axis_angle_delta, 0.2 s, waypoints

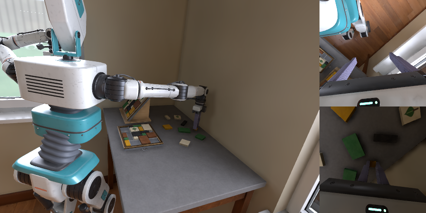R 520 -602 22, 0 -1 -100, 95 -30 0, 23. L 260 240 272, 0 0 -100, 0 100 0, 128. Base. Camera -594 -563 548, 92 19 -35, 23 -97 9

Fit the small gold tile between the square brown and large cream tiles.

right position: -0.6 1.0 2.1; rotation: 0.34 0.53 -0.78 0.8; gripper: 1.4
left position: 0.0 0.0 0.0
base: 0.0 0.0 0.0
